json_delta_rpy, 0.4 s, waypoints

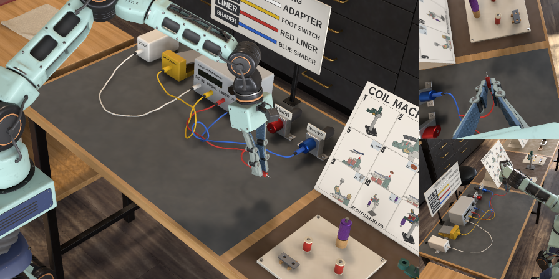R 522 -346 90, 2 -26 -96, -100 -7 0, 11. Base. Camera -510 -1113 1175, 58 53 -62, 70 -72 5

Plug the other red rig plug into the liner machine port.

{"arm": {"position": {"x": 35.0, "y": 43.4, "z": -2.1}, "rotation": {"roll": 0.2, "pitch": -0.1, "yaw": 29.8}, "grip": 0.00}, "base": {"forward": 0.0, "left": -0.2, "turn_left": 0.0}}
